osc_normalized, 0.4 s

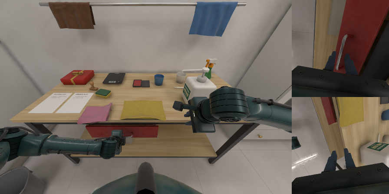R 379 -177 864, 50 1 -87, 87 0 50, 23. L 432 151 624, 64 1 -77, 77 -1 64, 26. Base. Head 0 38. Camera 116 0 1189, 79 0 -62, 0 -100 0

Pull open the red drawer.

[0.000, 0.000, 0.000, 0.000, 0.000, 0.000, 0.59, 0.041, -0.001, -0.042, 0.001, 0.014, -0.013, 0.53, 0.000, 0.000, 0.000, 0.000, 0.000]
